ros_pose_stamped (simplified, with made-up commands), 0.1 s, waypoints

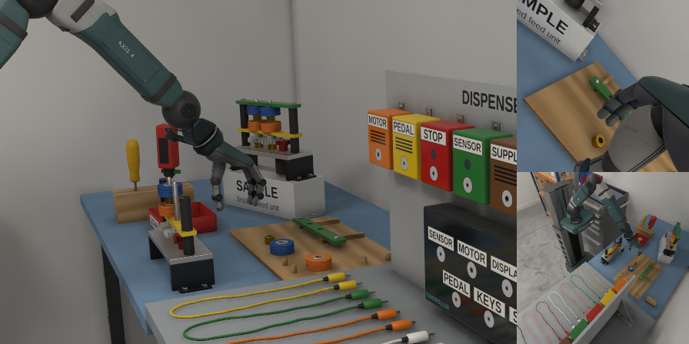R 654 73 921, 0 0 -100, 100 9 0, 60, tips 15 10 125, 21 84 126, 4 84 126. Base. Camera 59 -1483 1320, 38 90 -20, 92 -40 -6
pose: {position: {x: 0.6539, y: 0.0728, z: 0.9207}, orientation: {x: -0.673, y: -0.740, z: 0.000, w: 0.000}}
gripper: {position: 0.0597}
thumb: {thumb_x: 0.0149, thumb_y: 0.0096, thumb_z: 0.1247}
index: {index_x: 0.0210, index_y: 0.0841, index_z: 0.1257}
middle: {middle_x: 0.0040, middle_y: 0.0844, middle_z: 0.1257}
base: {forward: 0.0000, left: 0.0000, turn_left: 0.000}

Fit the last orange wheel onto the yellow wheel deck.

pose: {position: {x: 0.6702, y: 0.0162, z: 0.9193}, orientation: {x: -0.708, y: -0.707, z: 0.000, w: 0.000}}
thumb: {thumb_x: 0.0151, thumb_y: 0.0092, thumb_z: 0.1247}
index: {index_x: 0.0209, index_y: 0.0843, index_z: 0.1257}
middle: {middle_x: 0.0040, middle_y: 0.0846, middle_z: 0.1257}
